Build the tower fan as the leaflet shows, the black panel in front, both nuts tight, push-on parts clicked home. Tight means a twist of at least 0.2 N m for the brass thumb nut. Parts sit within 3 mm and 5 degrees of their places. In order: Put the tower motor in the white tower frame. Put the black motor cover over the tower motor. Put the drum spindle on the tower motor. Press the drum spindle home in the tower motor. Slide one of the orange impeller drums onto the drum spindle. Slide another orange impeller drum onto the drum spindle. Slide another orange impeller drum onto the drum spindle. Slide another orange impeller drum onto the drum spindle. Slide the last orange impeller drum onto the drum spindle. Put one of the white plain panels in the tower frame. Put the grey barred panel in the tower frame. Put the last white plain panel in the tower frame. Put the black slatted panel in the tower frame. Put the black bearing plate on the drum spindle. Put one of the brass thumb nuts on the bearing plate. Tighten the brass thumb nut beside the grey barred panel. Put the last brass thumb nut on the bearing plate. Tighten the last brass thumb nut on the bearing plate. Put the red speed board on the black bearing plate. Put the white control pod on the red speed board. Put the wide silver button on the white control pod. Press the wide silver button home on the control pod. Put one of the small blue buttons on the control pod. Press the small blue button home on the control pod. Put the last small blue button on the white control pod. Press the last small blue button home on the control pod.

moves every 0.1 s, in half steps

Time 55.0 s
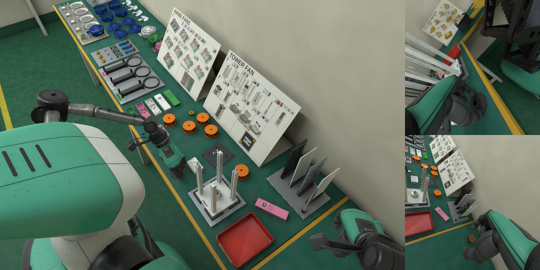C552 R568663299499600500529501596029t515516624i515577626m507543574r490540566l479539559e523649211 L461741392513599508446500584021t515478624i515428625m506457575r490460566l479461560e367664410

L500512500
L500512500
L500512500
L500498500t500499500i500499501
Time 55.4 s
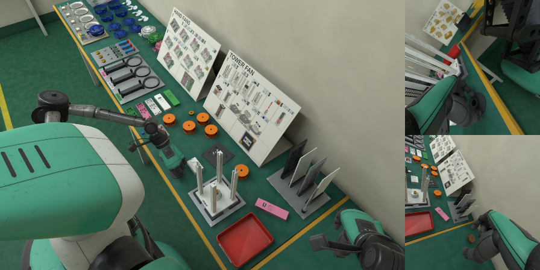C552 R568663299499600500529501596029t515516624i515577626m507543574r490540566l479539559e523649211 L461742391513599508446501584021t515479624i515429624m506457575r490460566l479461560e367665410

L499498502t501493499i501504500m500500498r500499499l500500499
Lt501487497i501510498m500500497r500500497l500500497
Lt501486497i501513497m500500497l501500497
Li501510498m500500497r500500497
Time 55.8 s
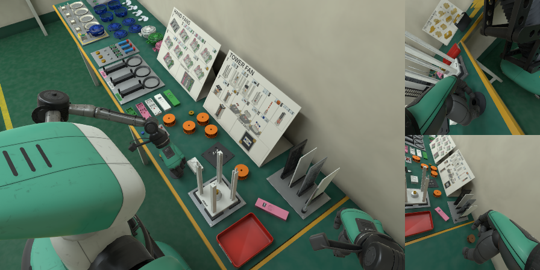C552 R568663299499600499529501596029t515516624i515577626m507543574r490540566l479539559e523649211 L461742392513599508446500584009t516469623i516435624m506457571r490460563l479461557e367664410

Lt500491498i501509498m500500497r500500497l501499497
L500498500m500500497r500500497
L500496500t501490498i501509498m500500497r500500497l500500498
L500494500m500500497r500500497l500500498
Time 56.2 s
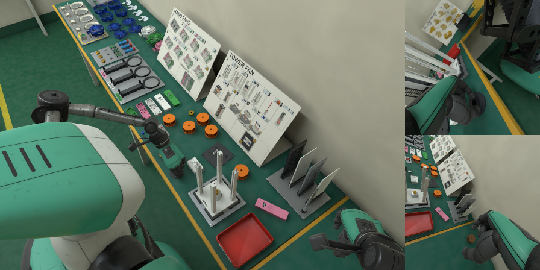C552 R568663299499600500529501596029t515516624i515577626m507543574r490540566l479539559e523649211 L461742392513599508446500584008t515469623i516436624m507457567r491460560l479461554e367664410

Lt501489498i501510498m500500497l500500498
Lt501489497i501511497m500500497r499499498l500499498
hold
Lt501488497i502512497m500499498r500499499l500499499
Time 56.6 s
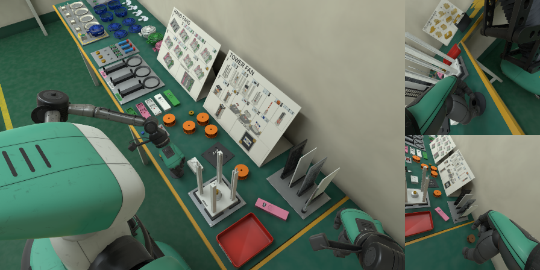C552 R568663299499600500529501596029t515516624i515577626m507543574r490540566l479539559e523649211 L461742392513599508446500584008t515469624i515436625m507456564r490459558l479460552e367664410

hold
Lm500499499r500499499l500499499
hold
hold
Lt502488496r500499499
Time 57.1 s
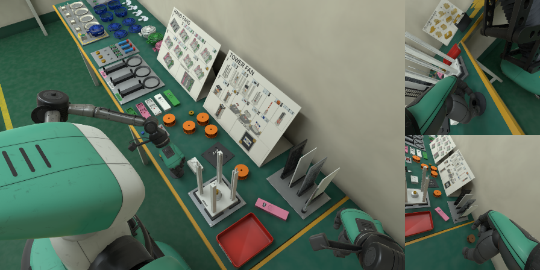C552 R568663299499600500529501596029t515516624i515577626m507543574r490540566l479539559e523649211 L461742392513599508446500584008t515469624i516436625m507455563r490458556l478459551e367664410

hold
hold
hold
hold
